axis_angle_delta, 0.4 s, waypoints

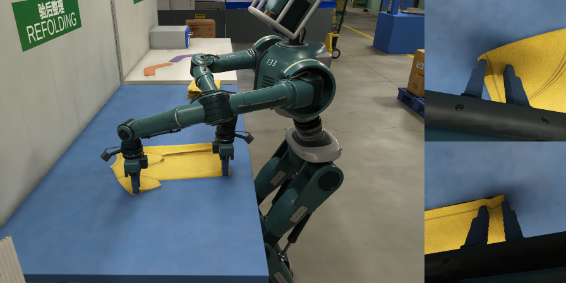R 290 136 814, 0 -1 -100, 3 100 -1, 21. L 601 211 815, 0 0 -100, -1 -100 0, 27. Base. Camera 451 1260 1477, -9 -90 -43, -99 11 -1

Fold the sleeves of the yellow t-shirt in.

right position: 0.0 -0.6 -0.3; rotation: 0.11 -0.99 0.09 0.2; gripper: 1.4
left position: 0.0 -0.7 -0.4; rotation: 0.00 1.00 0.00 0.5; gripper: 1.7
base: 0.0 0.0 0.0
